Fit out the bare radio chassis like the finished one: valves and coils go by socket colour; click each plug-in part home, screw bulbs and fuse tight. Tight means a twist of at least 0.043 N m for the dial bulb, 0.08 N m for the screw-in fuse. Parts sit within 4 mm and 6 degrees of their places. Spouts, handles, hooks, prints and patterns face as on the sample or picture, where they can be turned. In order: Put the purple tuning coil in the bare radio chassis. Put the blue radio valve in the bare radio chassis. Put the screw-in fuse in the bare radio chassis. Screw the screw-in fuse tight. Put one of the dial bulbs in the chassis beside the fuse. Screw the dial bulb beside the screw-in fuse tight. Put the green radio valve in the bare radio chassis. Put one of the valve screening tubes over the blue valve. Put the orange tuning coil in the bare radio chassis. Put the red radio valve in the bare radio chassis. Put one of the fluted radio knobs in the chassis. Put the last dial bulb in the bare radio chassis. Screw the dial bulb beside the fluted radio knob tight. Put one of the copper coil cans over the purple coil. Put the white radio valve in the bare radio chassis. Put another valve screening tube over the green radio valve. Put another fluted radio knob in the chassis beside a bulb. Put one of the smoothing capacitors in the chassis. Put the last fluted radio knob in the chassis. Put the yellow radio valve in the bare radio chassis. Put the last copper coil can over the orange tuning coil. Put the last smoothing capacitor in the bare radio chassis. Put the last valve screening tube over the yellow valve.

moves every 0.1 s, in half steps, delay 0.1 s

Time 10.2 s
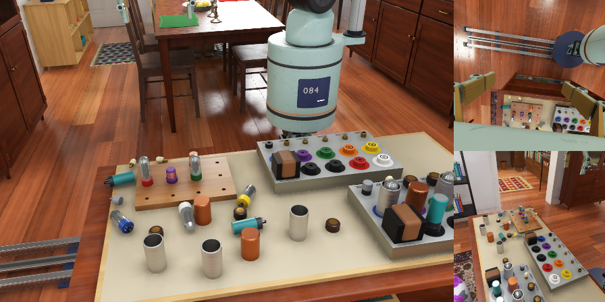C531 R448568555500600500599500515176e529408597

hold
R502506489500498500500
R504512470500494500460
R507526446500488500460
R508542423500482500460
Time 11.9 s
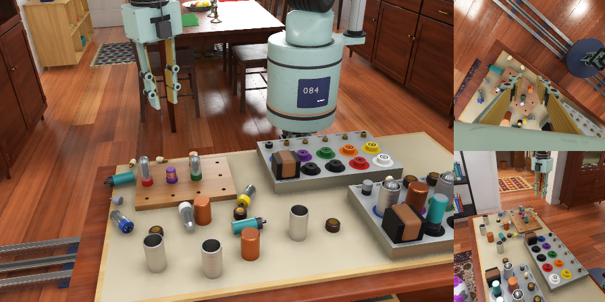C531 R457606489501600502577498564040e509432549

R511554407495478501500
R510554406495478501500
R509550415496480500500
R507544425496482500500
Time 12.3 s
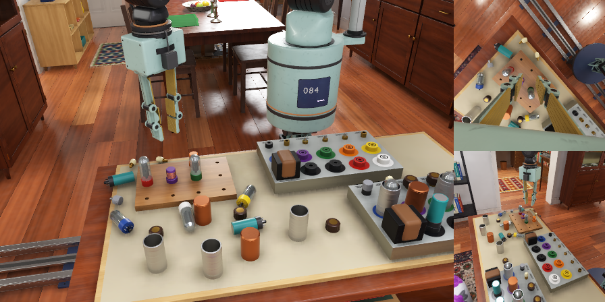C531 R459618469500600502566498576040e507444533

R505534449495486501500
R502528473
R500518493495498501500
R498508499
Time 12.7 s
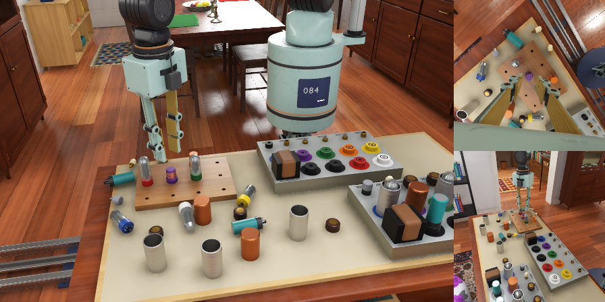C531 R461625460500600502559499580040e506453523

hold
hold
hold
R501522498
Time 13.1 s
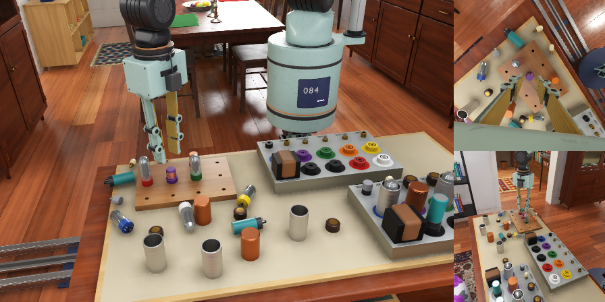C531 R460626460500600500559500581040e506453524

R504544498
R504556498
R503548499
R503540499
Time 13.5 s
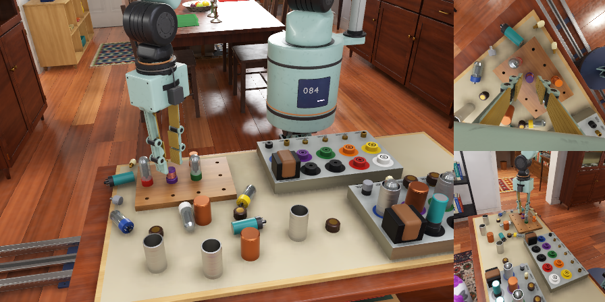C531 R461635459500600500559500581040e504457520

R501530498
R500514500
R500504500498500499500
hold
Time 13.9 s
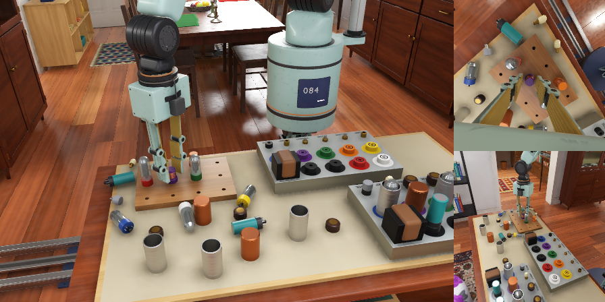C531 R461640459500600500559500581040e502461518

R500498500500500500473
hold
hold
hold
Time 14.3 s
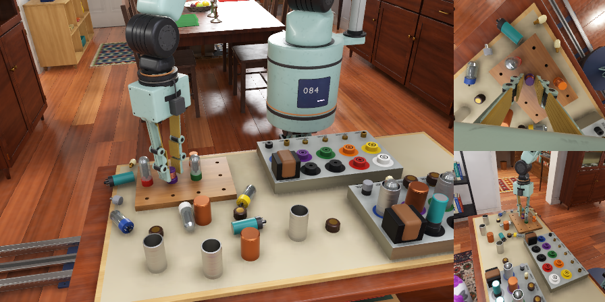C531 R461640459500600500559500581027e502461518

hold
hold
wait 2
R500478500
R500452500
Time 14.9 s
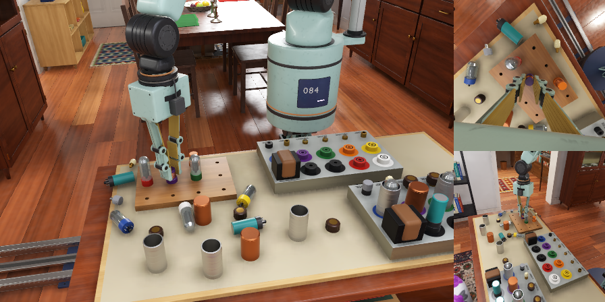C531 R461640459500600500559500581022e502461518

R503424502500502500500
R511410502
R535410507501502498500
R564422510
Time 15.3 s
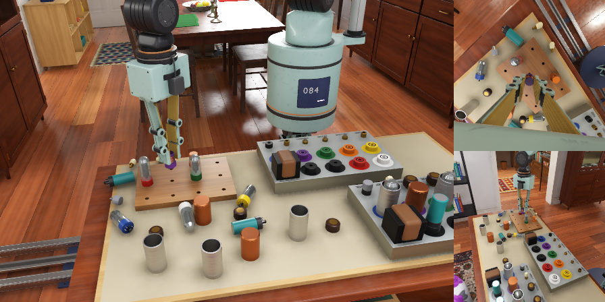C531 R462625459500600499560501580022e507451524

R589450516503502499500
R603474519
R610496519502502497500
R610502519502504497500
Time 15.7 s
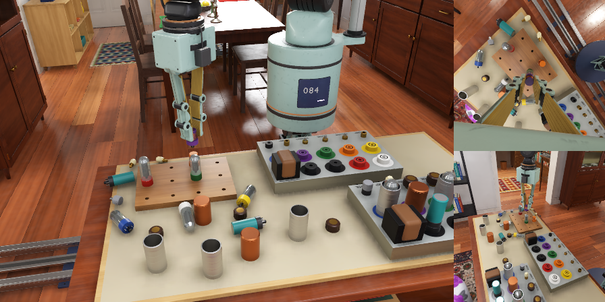C531 R480613463499600499561502579022e521439530

R610508519
R612510520502502497500
R610510519
R610510519500502496500
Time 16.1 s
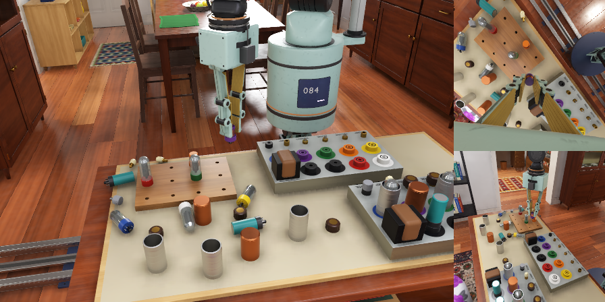C531 R504614467498600499563502578022e534434531

R610508519501504494500
R612510520
R610510519502502497500
R605510519502502497500
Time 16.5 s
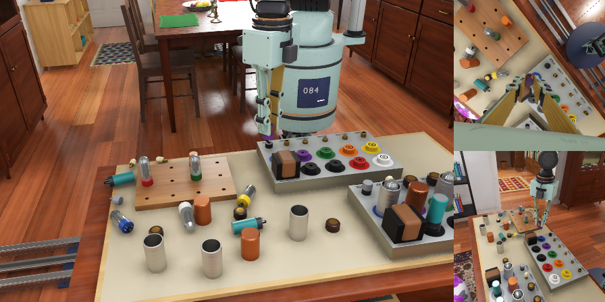C531 R528616471499600499565502576022e547430531

R589522516
R566534511
R535536504500502496500
R512530503
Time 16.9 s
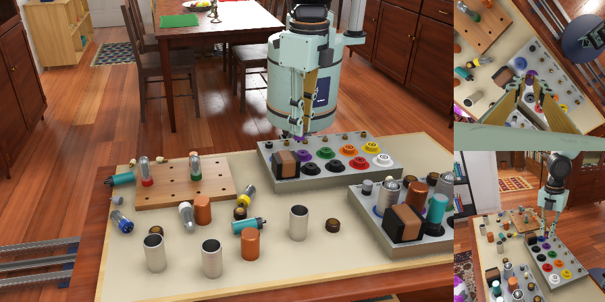C531 R547620475498600500565501576022e558430528

R500518500
hold
R499500502
hold
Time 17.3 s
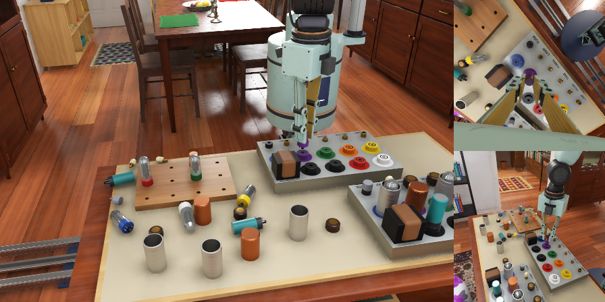C531 R549624475500600500566500575022e558433525

hold
hold
R503508499
R504516498
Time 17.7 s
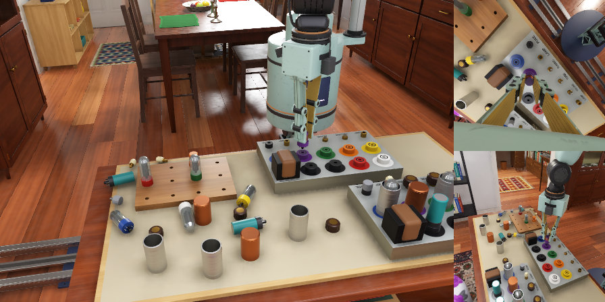C531 R549625475500600500566500575022e558433525

R503520499
R500516500
hold
R500502500
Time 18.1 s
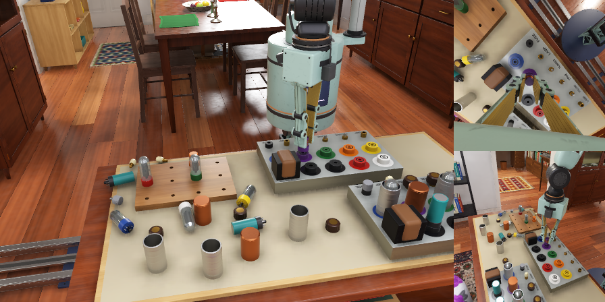C531 R549628475500600500566500575022e558435522

hold
hold
R500510500
R500518500501498498500
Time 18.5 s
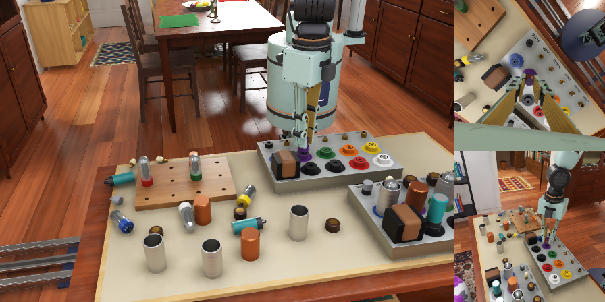C531 R549628475500600500566500575022e557435521

R500522500
R500520500500500500500
R500526500
R500532500
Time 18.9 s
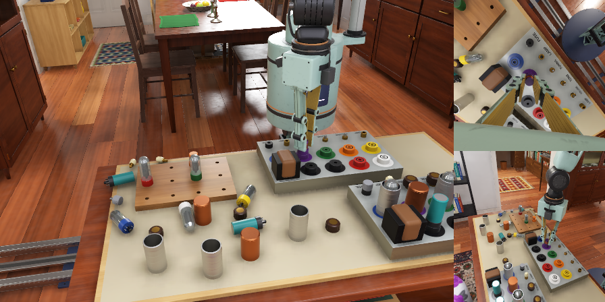C531 R549631475500600500566500575022e557437519

hold
hold
R500532500
hold
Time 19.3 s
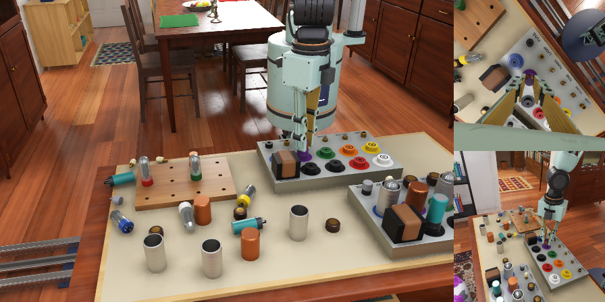C531 R549631475500600500566500575022e557437519

R502530501
R500520500
R500510500
R500502500
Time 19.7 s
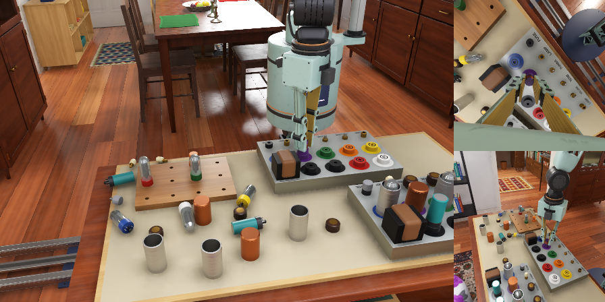C531 R549631475500600500566500575022e557437519

R500496500
R500494500
hold
hold
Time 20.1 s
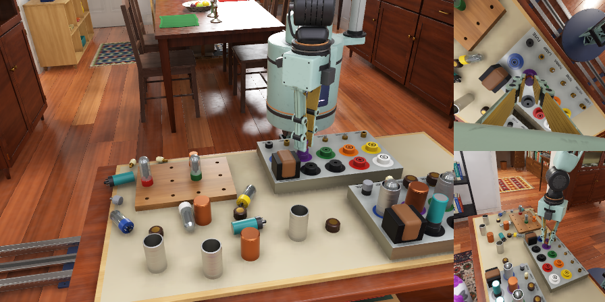C531 R549631475500600500566500575022e557437520

R500494500500500500513
hold
hold
hold
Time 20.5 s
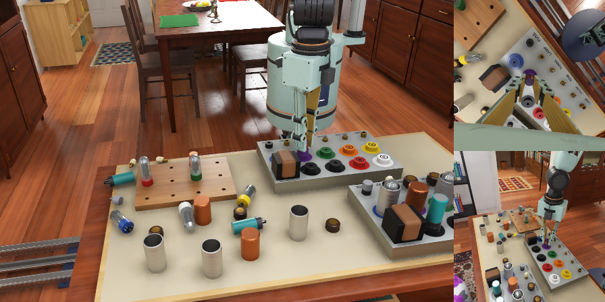C531 R549630475500600500566500575026e557437520

hold
hold
R500488500
R500468500
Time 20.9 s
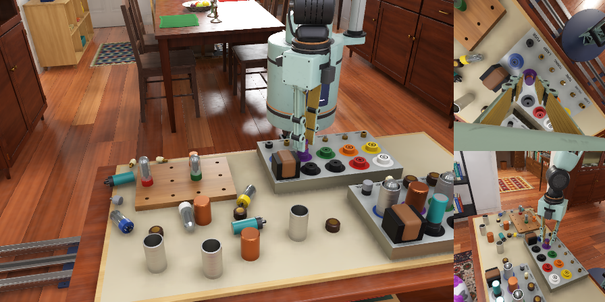C531 R549630475500600500566500576035e557436520

R482456494496502495509
R452460479492502490500
R423474468491502488500
R410492463489502487500
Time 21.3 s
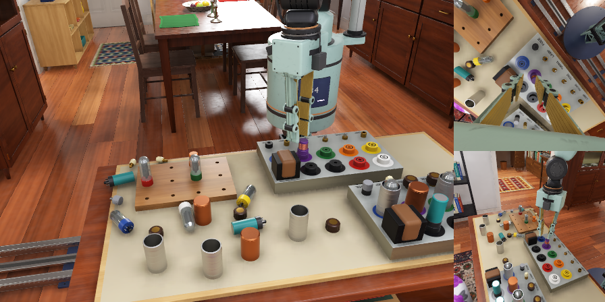C531 R542621472504600496566500575041e554432527

R405504457487502487500
R404506459486504489500
R404504459486504489500
R402502460486502489500
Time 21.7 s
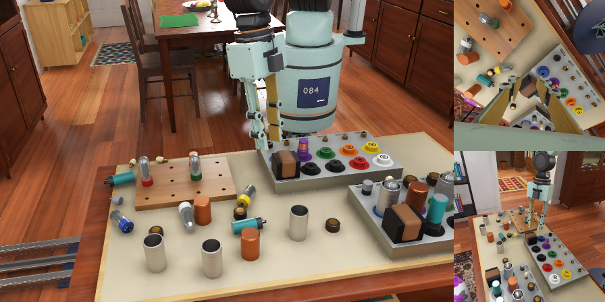C531 R522621463514598487568499573044e536435528

R404504459486502489500
R405504460486504489500
R404504459485504491500
R404504459485504491500
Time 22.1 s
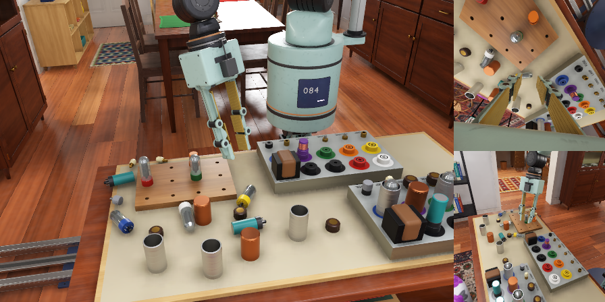C531 R500622454524595479569499572044e518442528

R405504457486504489500
R405504457486504489500
R405504460484504488500
R405504460483504490500
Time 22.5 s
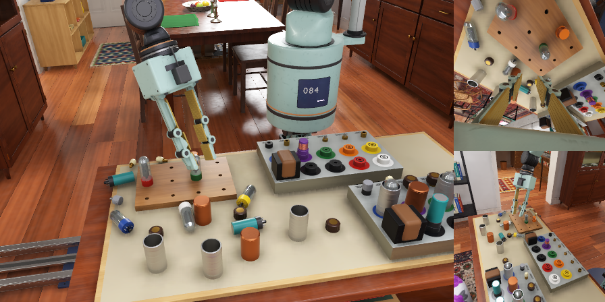C531 R479622445532590470570499571044e501453528

R404504459483506490500
R405504457484506488500
R405504460486504489500
R406506458485504491500
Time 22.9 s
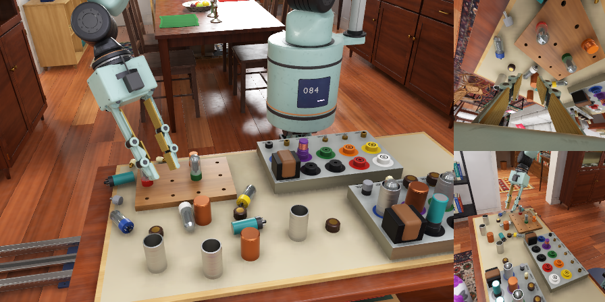C531 R458623436539583461572499570044e485466528

R406510458483506490500
R408520459484506488500
R426536468484506488500
R453550477485506491500
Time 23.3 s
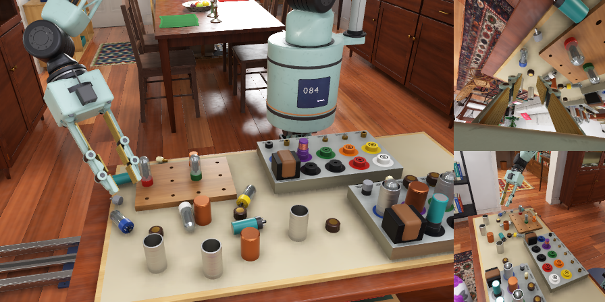C531 R438626427546576454573498569044e469484527

R478550487489504496500
R494542494494504499500
R500526500496504500500
hold
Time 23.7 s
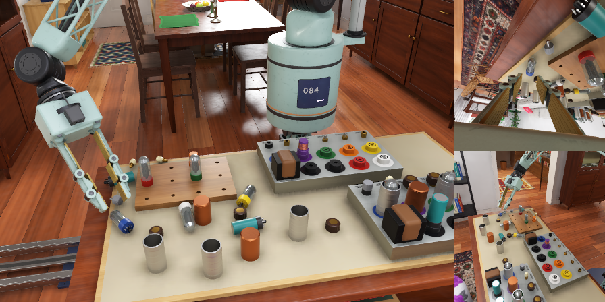C531 R433635425548571448574499568044e461498526

hold
hold
hold
hold
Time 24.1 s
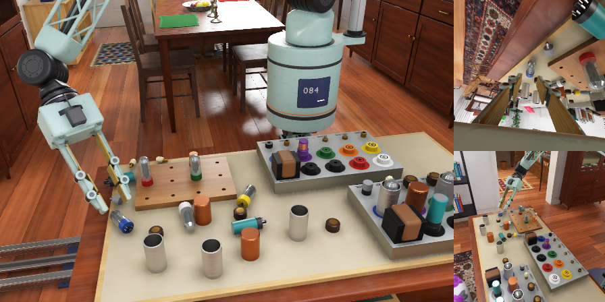C531 R433636425548570447574500567044e461498526

hold
R500512500
R500522500500498500500
R498528499
R500526500
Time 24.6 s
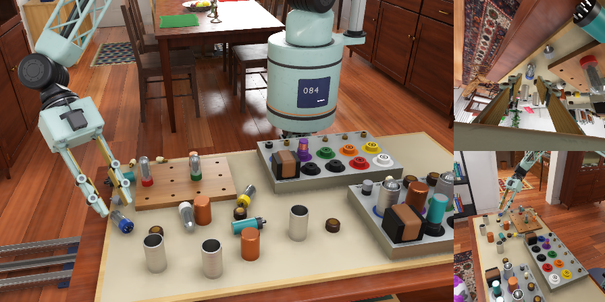C531 R433639425548571448574500568044e460500526

R499526502500498500500
R499526502
R500524500
R500518500
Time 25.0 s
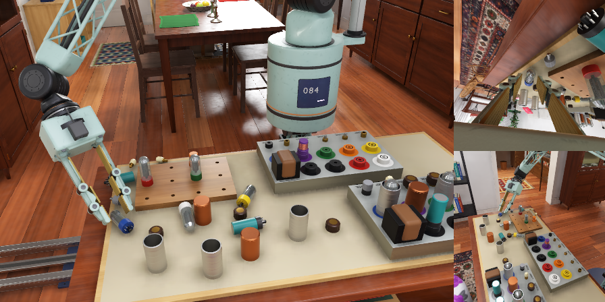C531 R433645425549570449573500569044e459505525

R500510500501500503500
hold
hold
R500500500500500500473
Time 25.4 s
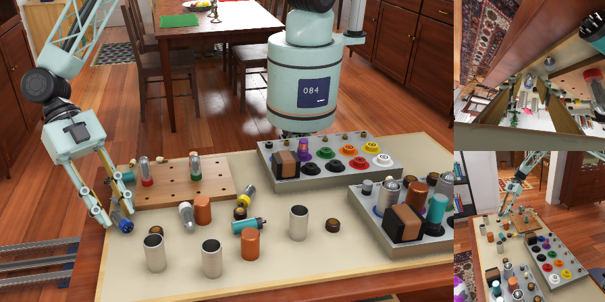C531 R433646425548571449573500569044e459506524

R500500500
hold
hold
hold
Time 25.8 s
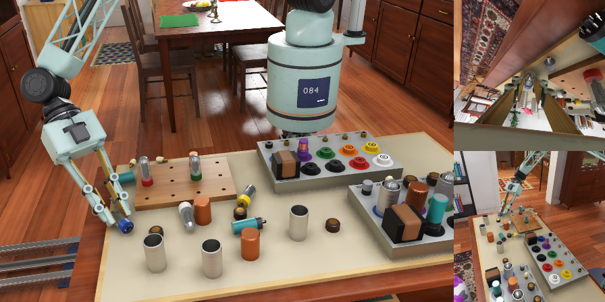C531 R433646425548571449573500569027e459506524

hold
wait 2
R502480501506502501500
R507458504513504505500
R523442512522506511500
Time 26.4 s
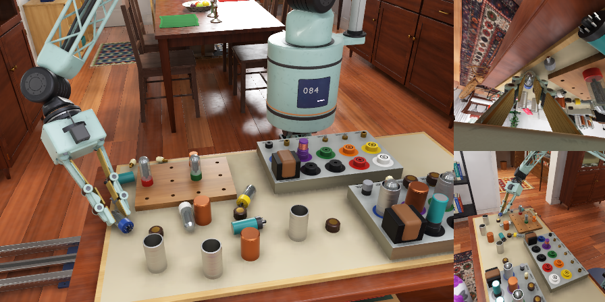C531 R433645425548571449573499568026e459505524

R544440517529506515500
R566448526533506515500
R577460532536508517500
R584470534536508517500
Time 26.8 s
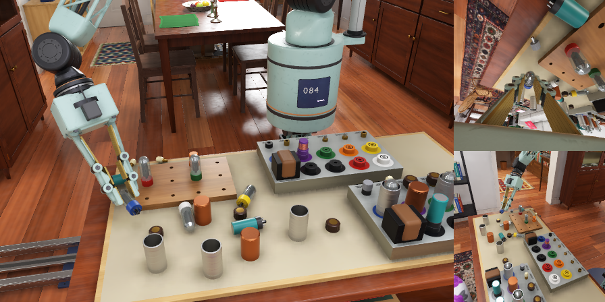C531 R441633429538583459578495563026e473484524

R587476533537508515500
R586478535538508514500
R586480535538508514500
R586478535536508514500
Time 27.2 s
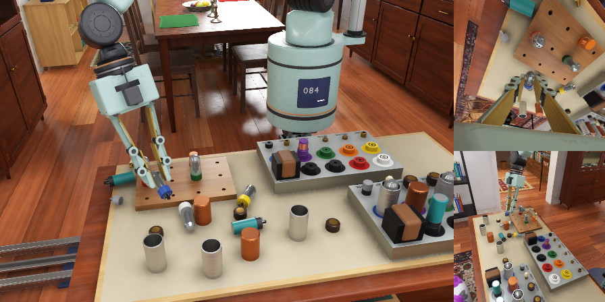C531 R459628437525594479583490554026e492466521

R589480534536508514500
R588478536537508515500
R586480535537510515500
R585478537537510515500
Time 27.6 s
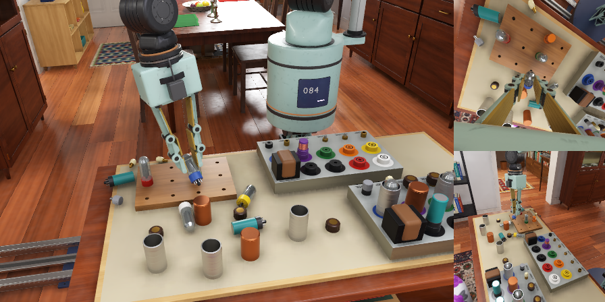C531 R478623444513599500588488545026e511456516

R586480535536508514500
R586478535536510514500
R586480535537510513500
R586480535537510513500
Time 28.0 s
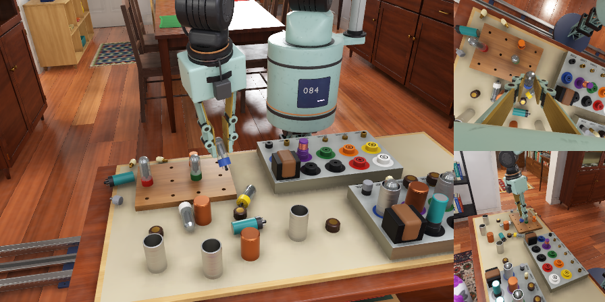C531 R497618453502597523593490535026e528453511

R586480535537510515500
R586478535537510515500
R586480535536512514500
R585492537537512513500
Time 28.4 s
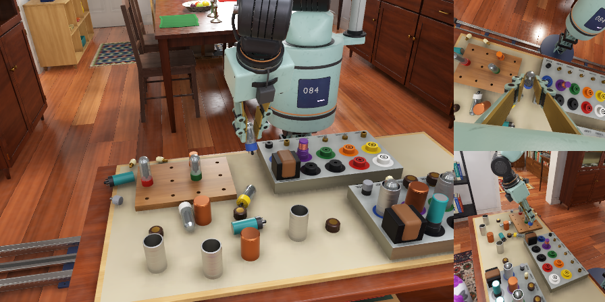C531 R515613460493588546596493526026e543456503

R582506535535510512500
R560526524532510512500
R536542514527508509500
R515546506517506503500
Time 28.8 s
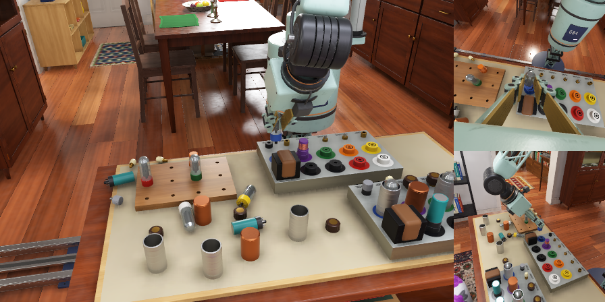C531 R531614467488574566598499518026e554466492

R505534503
R501516503500502500500
R500504500
hold
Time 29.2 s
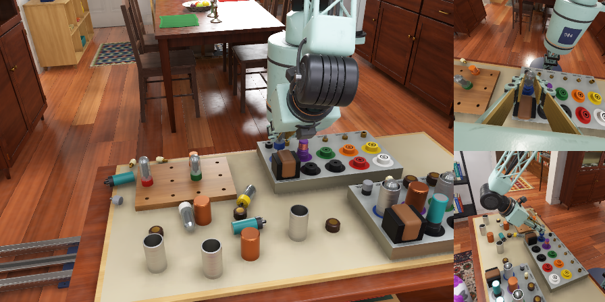C531 R533621468489568572599500515026e555476486

hold
hold
R500508500
R500516500
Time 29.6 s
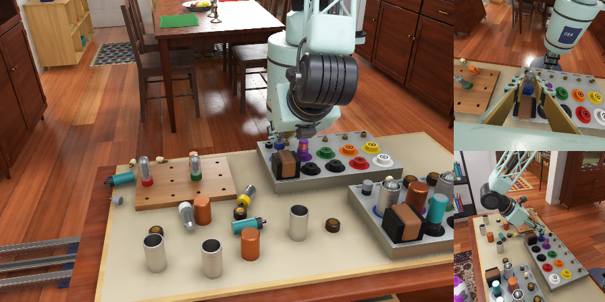C531 R533621468489569572599500515026e555476486

R500518500
R500514500
R500508500497498501500
hold
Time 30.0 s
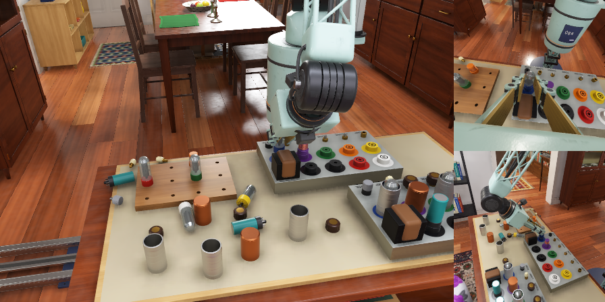C531 R533625468489569572599500515026e554478484

hold
hold
R500512500
R499522502
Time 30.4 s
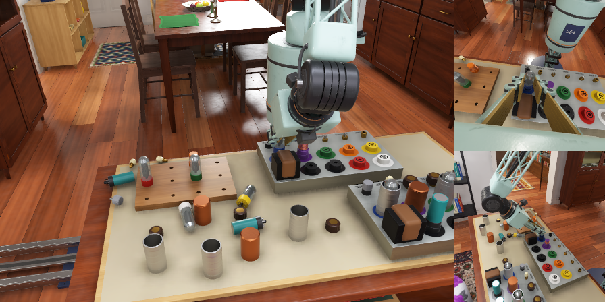C531 R533625468488569571599500516026e555477485

R499528502
R499526502
R499520502
hold
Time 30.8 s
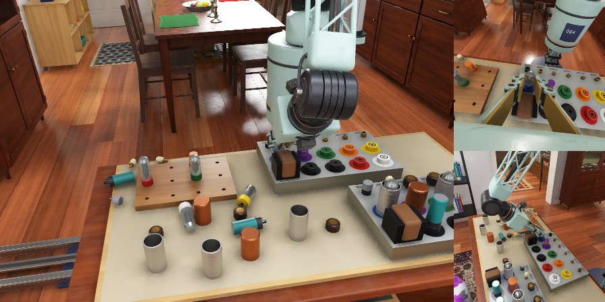C531 R533628468488568573599500516026e555481483

hold
R499508502
R500498500
R500496500
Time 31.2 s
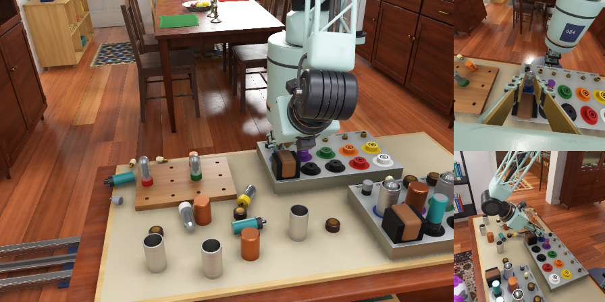C531 R533628468488568572599500516026e555480483

hold
hold
hold
R501498498500500500513
